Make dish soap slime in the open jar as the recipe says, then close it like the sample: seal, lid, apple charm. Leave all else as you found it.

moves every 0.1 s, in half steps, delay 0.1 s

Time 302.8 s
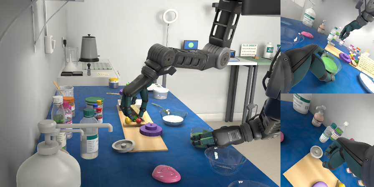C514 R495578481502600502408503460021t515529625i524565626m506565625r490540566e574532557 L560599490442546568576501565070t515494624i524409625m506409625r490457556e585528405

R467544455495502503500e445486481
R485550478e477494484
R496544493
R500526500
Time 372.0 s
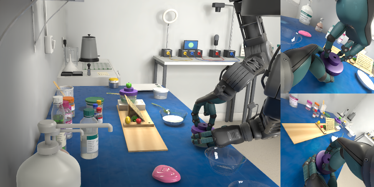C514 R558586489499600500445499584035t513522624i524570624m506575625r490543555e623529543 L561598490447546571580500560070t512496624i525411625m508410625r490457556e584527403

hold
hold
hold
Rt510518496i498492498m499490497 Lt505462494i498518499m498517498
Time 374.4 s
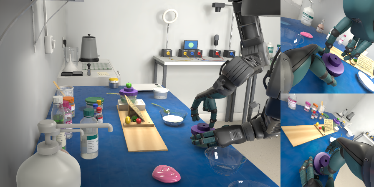C514 R557581489498600499446500584058t515510624i524583626m506584625r490540566e620530546 L562597488445546570579500562092t515506624i524400625m506399625r490460566e585527402

R430474529470472524500 L532450460
R429482541463468528500e495484620 L533430456
R445486551460464532500e501466646 L523422464504496499500
R467486564457464533500 L501430471511488496500
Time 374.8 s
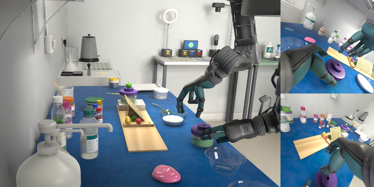C514 R544574493485596477431506573058t515510624i524583626m506584625r490540566e618529564 L568588481445546570579500562092t515506624i524400625m506399625r490460566e585523392

R491486576457464533500 L480448471522478495500
R512488581458466529500 L461464466533468491500
R529490579463468528500 L451474462540460489500
R536490566468472523500 L446476459542456485500
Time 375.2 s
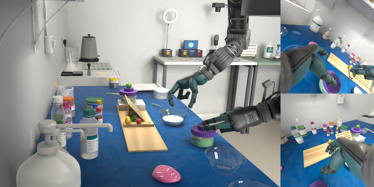C514 R540570509473577442412506548058t515510624i524583626m506584625r490540566e617507605 L563575473435538566566483573092t515506624i524400625m506399625r490460566e587518383

R536494549476478517500 L444476458544454486500
R524498530486486509500 L443478462546454486500
R511500513493494504500 L444480466546452488500e504494491
L456484475535462492500
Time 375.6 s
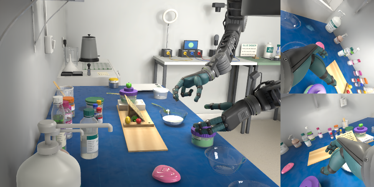C514 R547569517475565428406502534058t515510624i524583626m506584625r490540566e618495614 L550570464419526552536452580092t515506624i524400625m506399625r490460566e589516379

L478492489517482496500
hold
L500500500
L500500500498500500500
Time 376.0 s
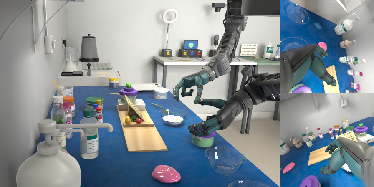C514 R547569517474564428406501534058t515510624i524583626m506584625r490540566e618495614 L546568462413523544524442577092t515506624i524400625m506399625r490460566e589516379

hold
hold
hold
hold
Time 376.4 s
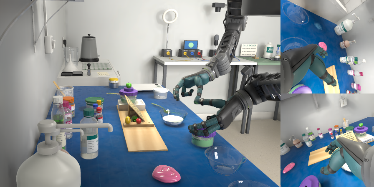C514 R547569517474564428406501535058t515510624i524583626m506584625r490540566e618495614 L546568462413524544524442578092t515506624i524400625m506399625r490460566e589516379

hold
L479492493517480496500t500488500i500513500m500512500
L458486488537460492500
R500500502 L451484489545450492500t500490500i500512500m500512500
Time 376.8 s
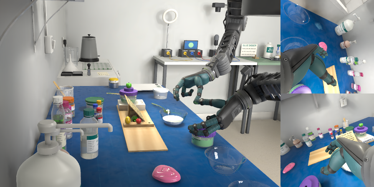C514 R547569517474564428406502535058t515510624i524583626m506584625r490540566e618495614 L544568461412523541520439577086t515504625i524403625m506402625r490460566e589516379

L454486493545450492500t500490500i500512500m500512500
L457488498543450492500t500489500i500512500m500512500
L459490501543450492500t500490500i500511500m500512500
L458490505543450493500t500491500i500505500m500505500
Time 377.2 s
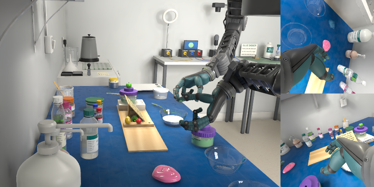C514 R547569518474564428406501535058t515510624i524583626m506584625r490540566e618495614 L533565458403520510487415551050t515487625i524422625m506421625r490460566e590520385

L457490507543450493500t500498500i500503500m500504500
L457490508541448493500t500497500
L458490511541448493500t500497499i500503499m500503499
L458492513541448493500t501489498i499506499m500506498r500499498
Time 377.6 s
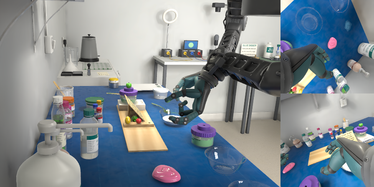C514 R547569518474564428406501535058t515510624i524583626m506584625r490540566e618495614 L524563459406527480470406515040t515482625i524427625m506426625r490460566e590525394

L459492515539448493500t500499500i500499500m500499500r500499500
L461494520539446493500i500498501m500498501
L462494522539446493500r500500501
L462496524537446492500
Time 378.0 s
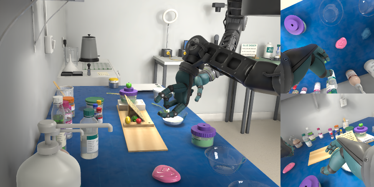C514 R547569518474564428406501535058t515510624i524583626m506584625r490540566e618495614 L516562461421541455467409475037t515479624i523427625m506427625r490459566e588529406

L462494522537446492500
L462496524537446492500
L464496524537446492500e478500550
L463498526535446492500e458490529
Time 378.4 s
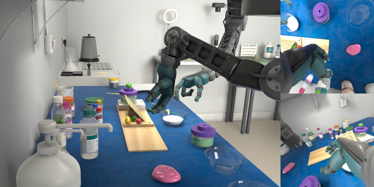C514 R547569518474564428406501535058t515510624i524583626m506584625r490540566e618495614 L510562465442557442476420445038t515480625i523427626m506427625r490459566e586530416

L461496528535446490500e446480512
Re493500503 L460498530536446488500e441476505
L462500532536446486500e444474501
L465502537535446483500e446472502
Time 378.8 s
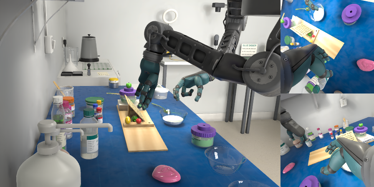C514 R547569518474564428406501535058t515510624i524583626m506584625r490540566e618495614 L502562472475578443501441419038t515480625i523427626m506427625r490459566e573526421

L466502539533446483500e451472501
L468506542533444481500e463478510
L470508540534446479500
L472508543536446480500e487492528
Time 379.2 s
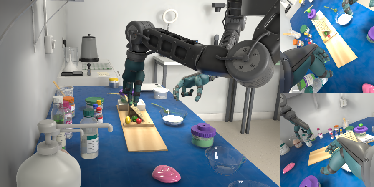C514 R547569518474564428406501535058t515510624i524583626m506584625r490540566e618495614 L497563480502590456525457413038t515480625i523427626m506427625r490459566e566521422

L472510543534446479500e486490517
L471510538534446479500e482488506
L471510538534448479500e485490501
L475510537531452481500e486490497
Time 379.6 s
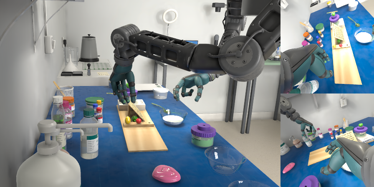C514 R547569518474564428406501535058t515510624i524583626m506584625r490540566e618495614 L491566491532594490556472422038t515480625i523427626m506427625r490459566e562519426

L478508534526456484500e489492493
L483508527521466489500e497496497
L489506520514476491500e498500500
L495504511508486494500e498500500
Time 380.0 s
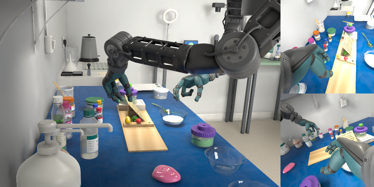C514 R547569518474564428406501535058t515510624i524583626m506584625r490540566e618495614 L488567498541590517574478436038t515480625i523427626m506427625r490459566e560517426

hold
L498500500
hold
B500499500
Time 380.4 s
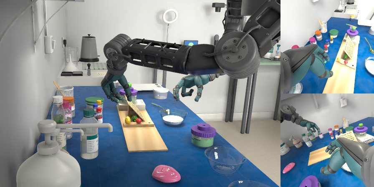C514 R547569518474564428406501535058t515510624i524583626m506584625r490540566e618495614 L487568499543588520576477439038t515480625i523427626m506427625r490459566e560517426

B500491500
B501476500
B502460501
B502449501
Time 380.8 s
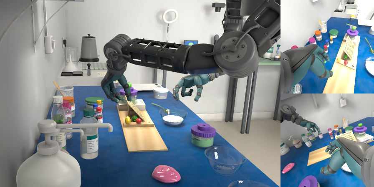C514 R546569523474564428406502535058t515510624i524583626m506584625r490540566e616495623 L486568504543588520576477439038t515480625i523427626m506427625r490459566e558517434

B502445501
B502450501
B502461501
B501477501
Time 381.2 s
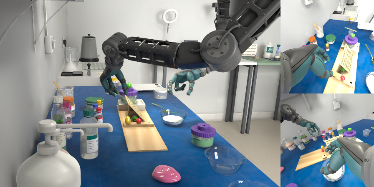C514 R542569543474564428406501534058t515510624i524583626m506584625r490540566e613495640 L482568525542588520576478439038t515480625i523427626m506427625r490459566e556517451

hold
hold
hold
hold
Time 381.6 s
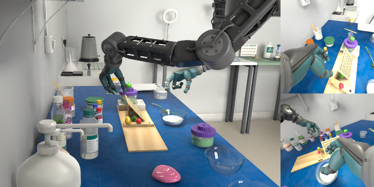C514 R541569548475564427406502534058t515510624i524583626m506584625r490540566e611495645 L481568529542588520576477439038t515480625i523427626m506427625r490459566e555517456

hold
hold
hold
hold
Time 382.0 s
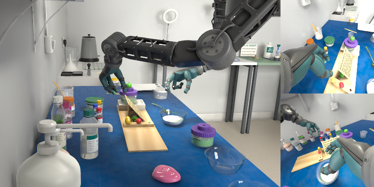C514 R541569548475564428406501534058t515510624i524583626m506584625r490540566e611495645 L481568529542588520576477439038t515480625i523427626m506427625r490459566e555517456

L509516504
L519532508
L528546513500502500500
L529550515
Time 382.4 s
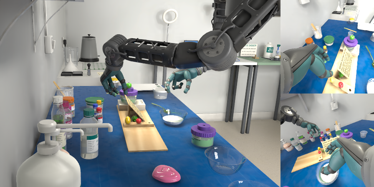C514 R541569548475564428406501534058t515510624i524583626m506584625r490540566e611495645 L484572531542588520576477439038t515480625i523427626m506427625r490459566e557519457

L529552515499502498500e509506498
L529552515e503504495
L524550510e508506500
L524546510e515508506
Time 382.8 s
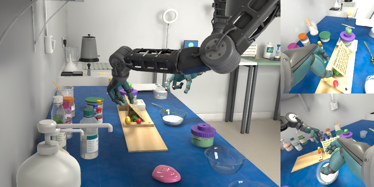C514 R541569548475564428406501534058t515510624i524583626m506584625r490540566e611495645 L490583534544588519575476438038t515480625i523427626m506427625r490459566e559521457

L519534508
L511522505
hold
L502504500
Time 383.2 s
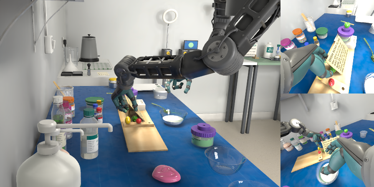C514 R541569548475564428406501534058t515510624i524583626m506584625r490540566e611495645 L493589535544588519575476438038t515480625i523427626m506427625r490459566e561521458

hold
hold
hold
L501502502
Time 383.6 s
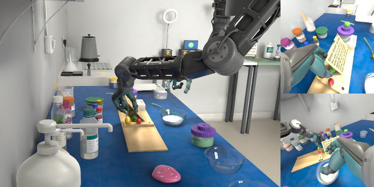C514 R541569548475564428406501534058t515510624i524583626m506584625r490540566e611495645 L493589535543588519575476438038t515480625i523427626m506427625r490459566e561521458

L503506503
L505510503
L505512503e497498495
L505510503e494496492
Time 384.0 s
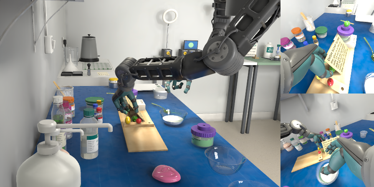C514 R541569548475564428406501534058t515510624i524583626m506584625r490540566e611495645 L494591536544588519575476438038t515480625i523427626m506427625r490459566e561522459

L504510501e494496492
L504510501
L506510501
L505510503
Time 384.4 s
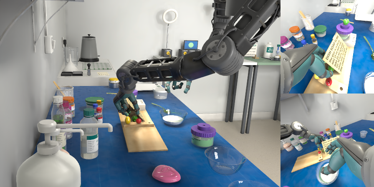C514 R541569548475564428406501534058t515510624i524583626m506584625r490540566e611495645 L495593536544588519575476438038t515480625i523427626m506427625r490459566e560521458

L505512503
L504512501
L506510501
L506508501
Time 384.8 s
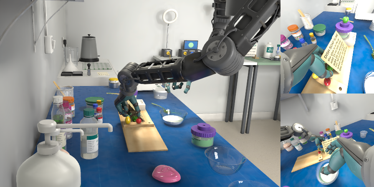C514 R541569548475564428406501534058t515510624i524583626m506584625r490540566e611495645 L496595536544588519575476438038t515480625i523427626m506427625r490459566e561522458

L505508503
L503508503
L503508503
L504508501
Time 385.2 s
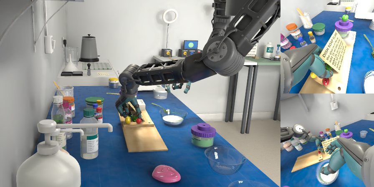C514 R541569548475564428406501534058t515510624i524583626m506584625r490540566e611495645 L497597537543588519575476438038t515480625i523427626m506427625r490459566e561522459

L504506501e495496495
L501504502e490494491
L500502500e490494491
L500502500
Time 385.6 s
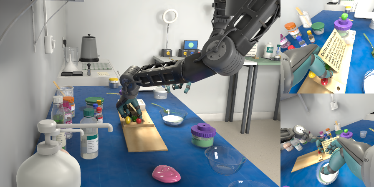C514 R541569548475564428406501534058t515510624i524583626m506584625r490540566e611495645 L498598537543588519575476438037t515480625i523427626m506428625r490459566e560521458

hold
hold
hold
hold
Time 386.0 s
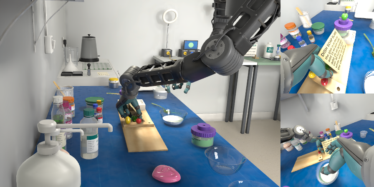C514 R541569548475564428406501534058t515510624i524583626m506584625r490540566e611495645 L498598537543588519575476438037t515480625i523427626m506428625r490459566e560521458

Lm500498501
hold
Lt500493500i500506500m500504501
Lt500494500m500505500
